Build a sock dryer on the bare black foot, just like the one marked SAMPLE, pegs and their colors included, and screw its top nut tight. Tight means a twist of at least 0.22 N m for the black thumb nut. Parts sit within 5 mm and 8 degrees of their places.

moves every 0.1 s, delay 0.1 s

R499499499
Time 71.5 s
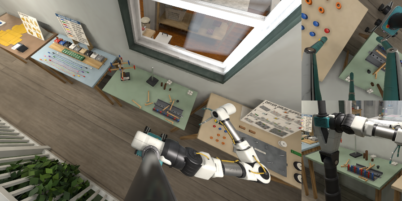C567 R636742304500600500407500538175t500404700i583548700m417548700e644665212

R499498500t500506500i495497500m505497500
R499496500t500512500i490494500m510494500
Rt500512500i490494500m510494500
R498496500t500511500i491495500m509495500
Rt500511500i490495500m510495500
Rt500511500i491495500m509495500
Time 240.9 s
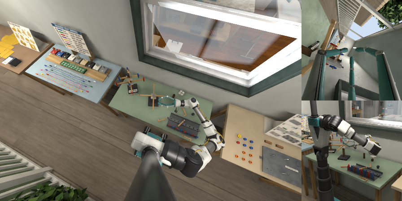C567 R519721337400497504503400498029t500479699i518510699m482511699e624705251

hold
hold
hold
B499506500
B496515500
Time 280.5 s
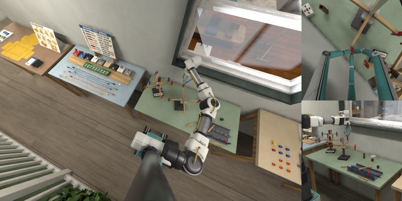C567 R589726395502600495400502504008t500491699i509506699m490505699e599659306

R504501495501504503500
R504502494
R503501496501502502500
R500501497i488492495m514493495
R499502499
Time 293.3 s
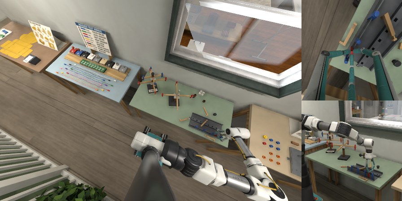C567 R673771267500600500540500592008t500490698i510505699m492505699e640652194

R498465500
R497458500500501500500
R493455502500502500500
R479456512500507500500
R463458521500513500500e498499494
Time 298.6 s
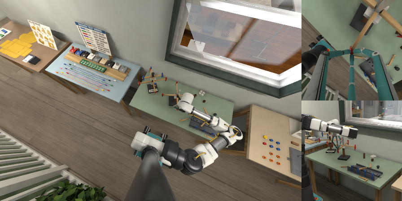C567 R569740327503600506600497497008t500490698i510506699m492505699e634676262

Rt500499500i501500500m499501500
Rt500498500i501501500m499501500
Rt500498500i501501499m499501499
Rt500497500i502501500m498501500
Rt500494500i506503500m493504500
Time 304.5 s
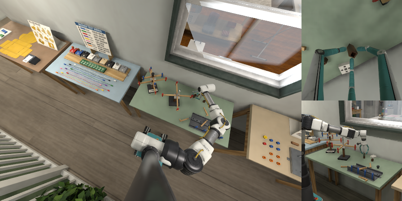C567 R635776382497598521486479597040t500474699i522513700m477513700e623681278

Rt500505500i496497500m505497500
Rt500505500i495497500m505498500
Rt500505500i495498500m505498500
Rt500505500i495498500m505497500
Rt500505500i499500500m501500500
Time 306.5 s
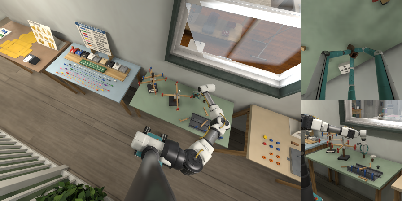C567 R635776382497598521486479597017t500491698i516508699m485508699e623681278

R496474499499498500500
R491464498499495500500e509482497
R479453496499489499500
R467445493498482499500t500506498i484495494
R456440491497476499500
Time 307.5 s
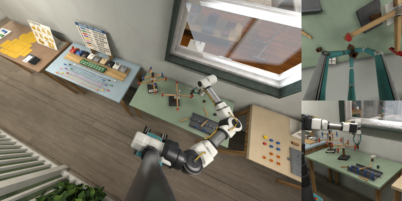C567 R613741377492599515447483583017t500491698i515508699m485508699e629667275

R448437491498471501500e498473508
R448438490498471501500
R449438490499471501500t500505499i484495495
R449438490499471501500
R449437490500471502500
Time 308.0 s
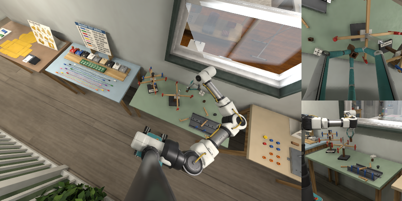C567 R594718373487599509419484557017t500491698i515508699m485508699e629656278

R448438490500471502500
R449439490500471502500
R451445491500471503500e486474518
R463468493500474503500
R476493495500479502500
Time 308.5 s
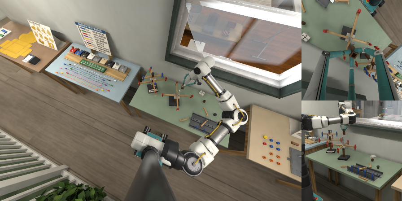C567 R574695369482598504404481522017t500491698i515508699m485508699e625646285

R488508497500485502500
R494510499
R497506499501495501500
hold
Rt500504499m517496495
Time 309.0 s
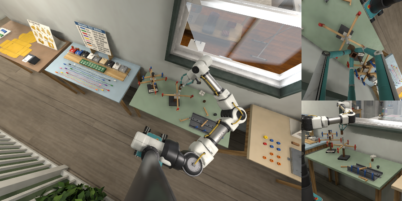C567 R570696368479598501402479505017t500491698i515508699m485508699e623645287

R499499499500500500500
hold
Rt500504498
Ri483496495
hold
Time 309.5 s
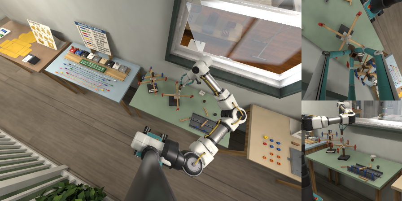C567 R570696368479598501402479505017t500491698i516508699m485509699e623646286

Rm517495494
hold
R499500499
R504504497501501501500
R509510495502501503500
R509516495
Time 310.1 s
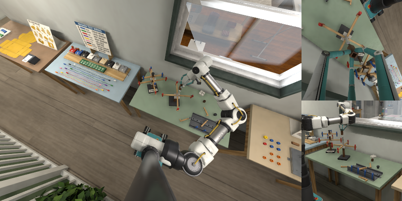C567 R571696368479598501402479505017t500491698i516508699m485509699e624646286

R506519496501501502500
R502519499t500503499
R499516500
R498512500
R498509499
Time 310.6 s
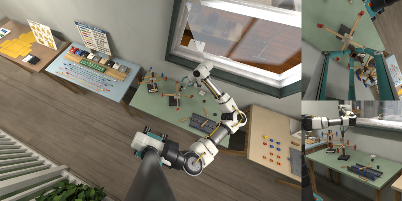C567 R573703367476597502403476506017t500491698i516508699m485509699e626650283

hold
hold
hold
hold
R499504499
R499511499
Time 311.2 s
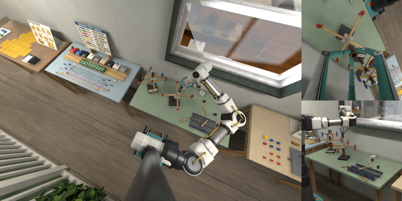C567 R573705367476597502403476506017t500491698i516508699m485509699e626652283

R499525499
R499538500i482496494
R498548499e501521495
R499551500
R499548499
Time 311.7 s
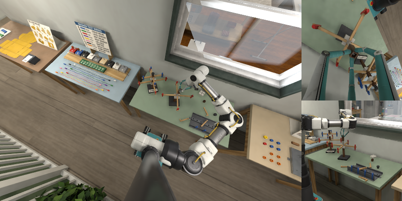C567 R573718367476597502403476506017t500491698i515508699m485509699e626657282

R499544499t500502500
R499533499
R498522500
hold
hold
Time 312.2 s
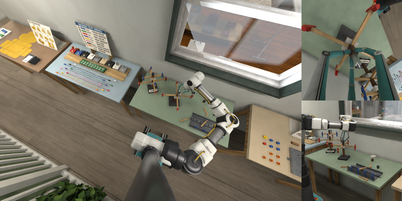C567 R573733367476597502403476506017t500490699i516508699m485509699e626665281

hold
Ri486497496m513497496
Rt500501500i495499499m504499499
Rt500499500i501500500m499500500
Rt500498500i501501500m499501500
Rt500498500i501501500m499501500
Rt500497500i501501500m498501500
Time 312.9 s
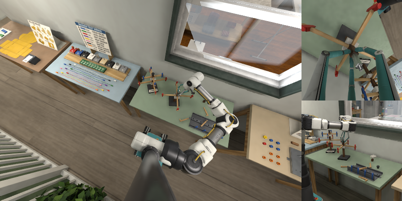C567 R573734368476597503403476506021t500489699i518509699m483509699e626666281

Rt500492500i504503500m495503500
Rt500486501i508506500m491505500
R499499499t500488501m494504500
Ri502502500m498501500
hold
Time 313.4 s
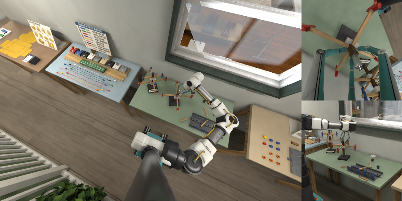C567 R573734368476597503403476506043t500474700i526514700m475514699e626666281

Rt500499500i498499500
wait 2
R498495499
R498489499
R499478499
R499468500
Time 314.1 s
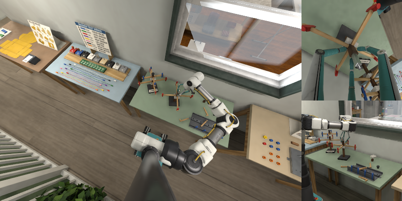C567 R573732367476597503403476506042t500473700i524514700m476514699e626665281

R499457500
R498449500e501475504
R498444499
R498445499
R498458499
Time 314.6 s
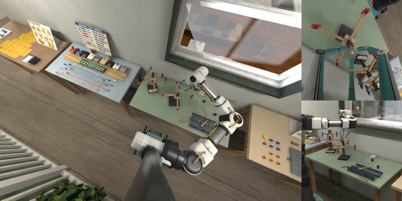C567 R573715367477597503403476506042t500473700i524514700m476513699e626658282

hold
hold
hold
R499498499
hold
hold
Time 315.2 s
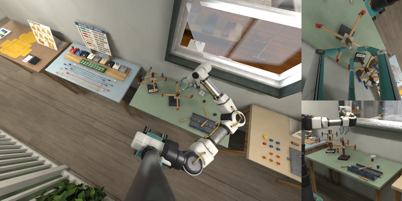C567 R573707367476597503403476506042t500473700i524514700m476513699e626653283

B503494500
B507483500
B513470500
B517459499
B521450499
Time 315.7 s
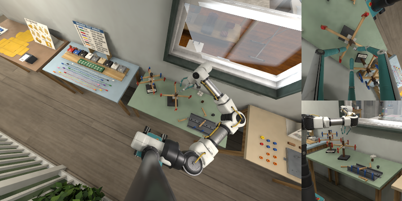C567 R576707367477597502403477506042t500473700i524514700m476513699e629653281

B524445499
B526442499
B526441499
B525443499
B523448499
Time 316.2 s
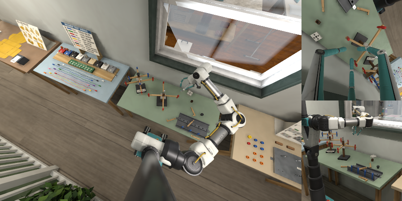C567 R574707367476597503403476506042t500473700i524514700m476513699e624653281

B520455499
B516464499
B511475499
B506487500
hold
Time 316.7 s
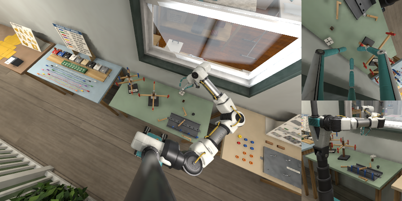C567 R570707368476597503403476506042t500473700i524514700m476513699e621653284

hold
hold
hold
hold
hold
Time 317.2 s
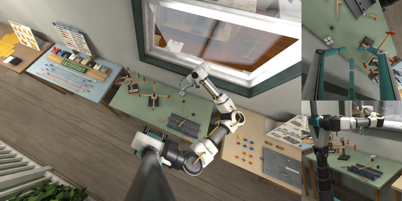C567 R572707368477597502403477506042t500473700i524514700m476513699e626653283

hold
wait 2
Rt500501500i499500500
R500503500500500499500t500505500i495498500m504498500
R502509502501501498500
R505521505502502495500t500505500i496497500m504498500
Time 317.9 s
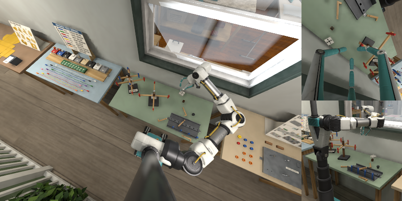C567 R573707367477597503403476506039t500475700i522513700m477513699e626653283

R509533508503504493500t500505500i496497500m504498500
R513547511504506490500t500505500i496497500m504498500
R517558514505507488500t500505500i496498500m504498500
R519565516505507487500t500505500i496498500m504498500
R520568517506507486500t500505500i496498500m504498500e494527502
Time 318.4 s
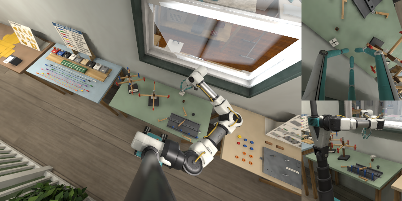C567 R578721371486599507402485511023t500483700i515509699m484510699e626659283

R520569518506508486500t500505500i496498500m504498500e492527503
R520570518507508486500t500505500i496498500m504497500e490529504
R520568521507508486500t500505500i496497500m504497500e486531506
R520567524508508486500t500505500i496497500m504497500e481532511
R519565529508507486500t500505500i496497500m504498500
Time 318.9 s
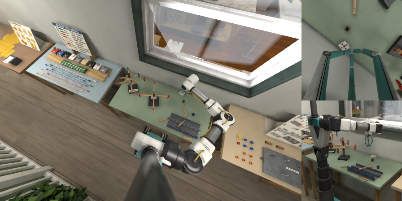C567 R588748379505599515402501520008t500492700i509505700m490506699e622669285

R519562532508507486500t500504500i496498500m504498500
R517555532508507488500i495498500m504498500
R515547529507506489500m504497500
R511534521506504492500t500505498i495497498m504497498
R507522514504503494500t500507497i493495496m506496497
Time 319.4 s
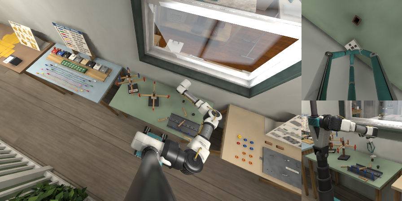C567 R596772391522595522406515530000t500495700i506504701m494504700e611681291

R504512508
Rt500506498
R501502502
R500500500
hold
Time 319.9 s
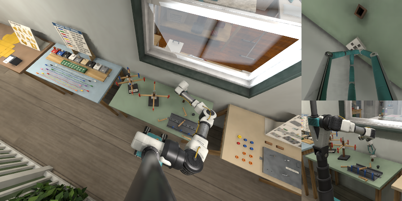C567 R599778396528593525408519533000t500496700i505504700m494504700e606685293

Ri494496498
hold
Rt500505498
hold
Ri494496497
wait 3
Ri494497498
Rm505497498
hold
hold
R499505500
R499510500
R498516500
R498516499t500504498
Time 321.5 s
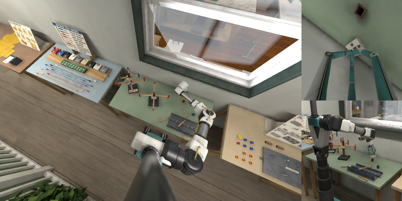C567 R599780396528593525408519533000t500496700i505504700m495504700e606686293

R494513496
R491510492501500499500
R486505487e504503495
R481503483i495497498
R478502481i496498498
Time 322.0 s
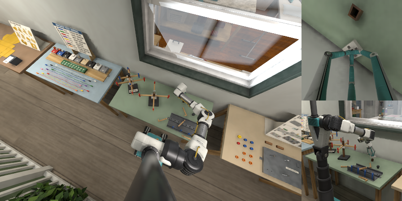C567 R597784394528592526408519534000t500495699i504503699m494503700e605689293

R477502480
R476502479t500505498
R477502479
R476502479i497499499
R476502479t500504498
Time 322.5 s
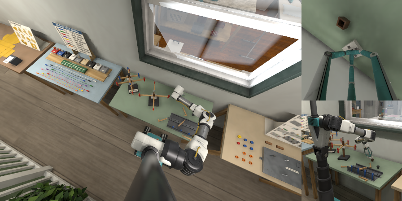C567 R589784387528592526408519534000t500495699i503503699m494503700e607690290

R476502479
R476502479
R477502479
R476502479e503503496
R476502479
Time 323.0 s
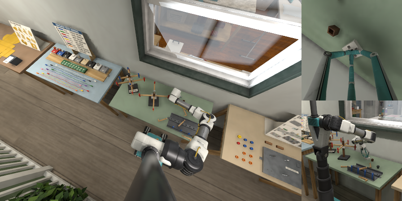C567 R581784380528592526408519534000t500494699i503503699m494502699e609692288

R477500480
R482490484
R489480489i497500499
R494475495
R497476498
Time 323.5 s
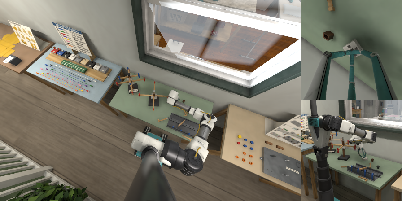C567 R574781373528592526408519533000t500495699i505504699m494503699e610691287

R498483499
hold
hold
R499497499
hold
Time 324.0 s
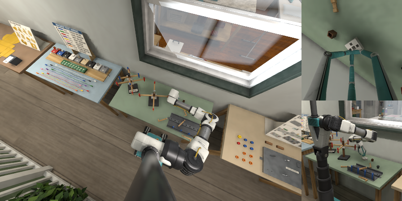C567 R574776373528592526408519534000t500495699i505504699m494504699e611689287

hold
hold
R499499500499500501500t500503499
Rt500491501i506504501m495503500
R500500501498499502500t500468502i525516502m476514501
R500500501497498503500t500457501i538523501m464521500
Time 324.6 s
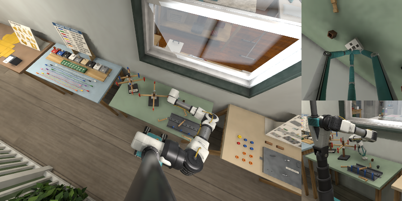C567 R574776373527593525408518533007t500490699i508507700m492505699e612689287

R500500501496498503500t500465499i532518499m469518499
R500501501496498504500t500484499m484509499
R500501501496498504500i505502499
R501501501496499504500i501499500
R501500500496499504500
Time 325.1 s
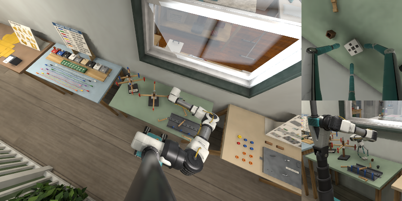C567 R574777373522595521406516530090t500448700i544528700m457525699e612688287

R500500500496499503500t500501500
R500501500496498503500
R500501501496498503500
R500501501496498504500i499499500
R500501501496498504500
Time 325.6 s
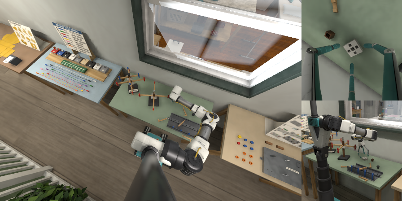C567 R574778373518597516405513527089t500449700i544526700m457525699e612687288

R501501501496498504500
R500501500496498504500
R500500500496499504500
R500501500496499504500
R500501501496498504500
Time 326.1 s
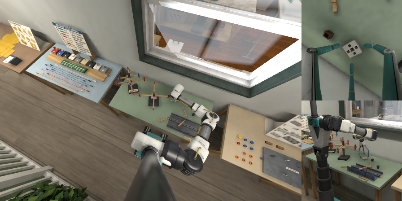C567 R574779373512599511404509525089t500449700i544526700m457525699e611686288

R501501501496498504500
R500501501497498504500
R500501501497499504500
R500501501497499504500
R500501500496498504500
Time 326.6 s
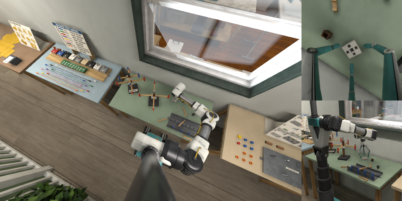C567 R574780373506600506403505522089t500449700i544526700m457525699e610686289

R500501500496498504500
R500501500496498503500
R500500501497499503500
R500500501498499502500
hold
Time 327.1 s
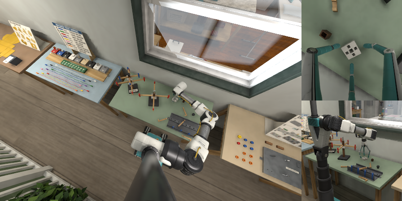C567 R574781373502600501402501520089t500449700i544526700m457525700e609686291

hold
R499499499
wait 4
R499502499499500500500
R499506499
R499512499
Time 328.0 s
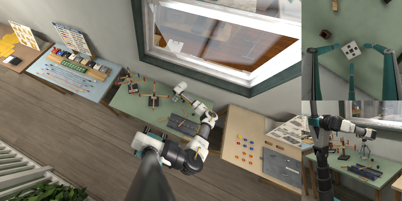C567 R575781373501600500402501519089t500449700i544526700m457525699e609686291

R499516499e494505502
R499517498
R498513498500500501500
R499508499
hold
